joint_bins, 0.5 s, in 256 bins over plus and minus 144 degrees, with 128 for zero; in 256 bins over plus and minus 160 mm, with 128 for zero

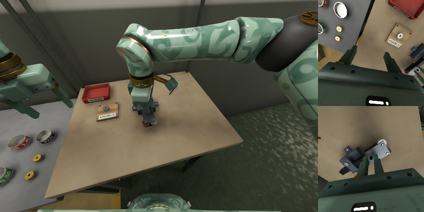R joints 116 5 -96 95 -108 103 -28, 437 46 81, 0 -1 -100, -100 10 0, 17. L joints 118 75 -84 127 -121 131 -146, 387 324 139, 0 0 -100, 46 -89 0, 79. Torso joints 239. Base. Camera 187 0 389, 65 0 -76, 0 -100 0

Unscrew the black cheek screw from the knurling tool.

124 129 133 128 121 134 183 39 128 128 128 128 128 128 128 183 129 128 128 128
